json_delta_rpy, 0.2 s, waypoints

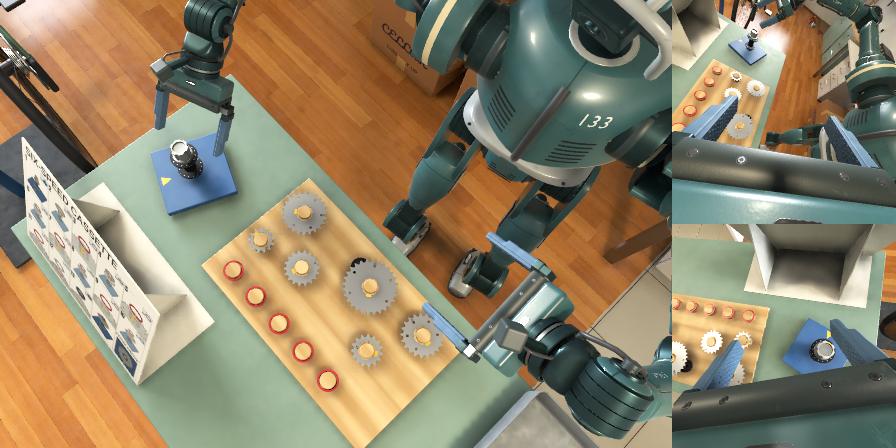R 460 -487 262, 63 12 -77, 20 -98 1, 110. L 443 33 449, -26 -81 -53, -95 11 30, 110. Base. Camera 665 -16 1084, -27 -18 -95, -61 80 2

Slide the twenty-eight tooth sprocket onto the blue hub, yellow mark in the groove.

{"right": {"position": {"x": -4.3, "y": 34.7, "z": -10.5}, "rotation": {"roll": -0.3, "pitch": 1.7, "yaw": 3.2}}, "left": {"position": {"x": 0.0, "y": 0.1, "z": 0.2}}}
